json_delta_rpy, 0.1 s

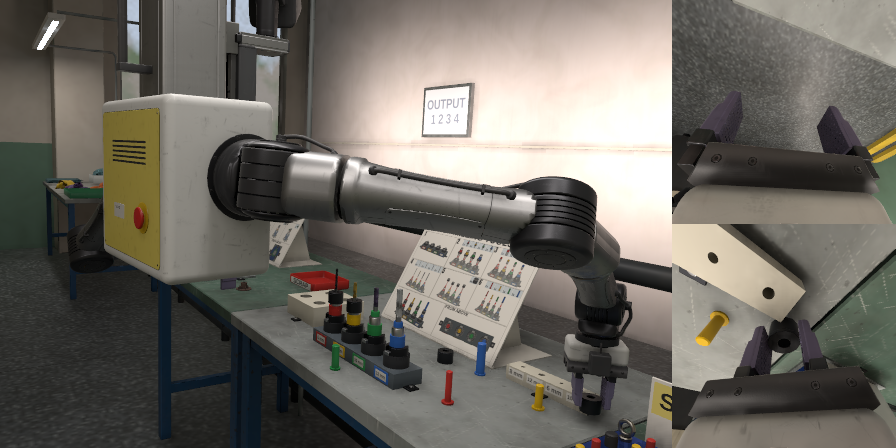R 560 -457 43, 0 0 -100, 61 -79 0, 35. L 256 369 118, 0 0 -100, 0 -100 0, 94. Base. Camera -395 -918 458, 62 78 -13, 78 -62 4

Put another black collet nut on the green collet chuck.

{"right": {"position": {"x": -0.5, "y": 1.8, "z": 22.5}, "rotation": {"roll": 0.0, "pitch": 0.0, "yaw": 5.9}, "grip": 0.24}}
